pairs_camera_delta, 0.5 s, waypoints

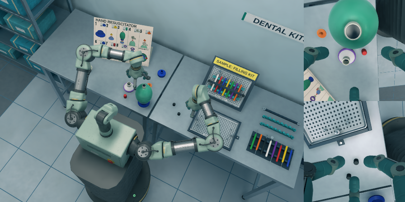R 252 60 1677, -4 46 89, -96 22 -15, 35, tips 0 -26 146, 22 13 146, -22 13 147. L -97 -127 1694, -4 46 88, -10 88 -47, 92, tips 0 55 146, 46 -26 146, -46 -27 146. Base. Camera 1673, 4 -46 -89

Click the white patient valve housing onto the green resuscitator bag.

R: position x=+0 y=+0 z=+0 rotation rx=-0.1 ry=+0.1 rz=-0.5 grip=+1 thumb thumb_x=+0 thumb_y=+0 thumb_z=+0 index index_x=+0 index_y=+0 index_z=+0 middle middle_x=+0 middle_y=+0 middle_z=+0 | L: position x=-124 y=-51 z=+68 rotation rx=+1.0 ry=-13.0 rz=-24.0 grip=-20 thumb thumb_x=+0 thumb_y=-5 thumb_z=+0 index index_x=-10 index_y=+6 index_z=+0 middle middle_x=+9 middle_y=+6 middle_z=+0 | base forward=+0 left=+0 turn_left=+0.0
